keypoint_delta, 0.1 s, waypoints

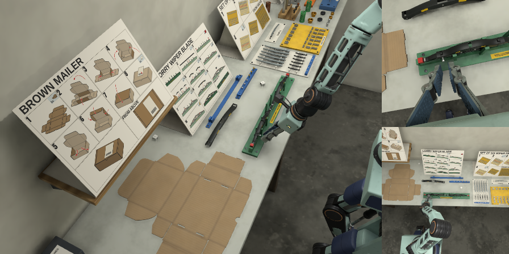R 228 1019 885, -46 86 22, 43 0 90, 16. Base. Camera 1926, -5 73 68, 100 7 0

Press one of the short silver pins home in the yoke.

R500501500508500514494500485 B500500500
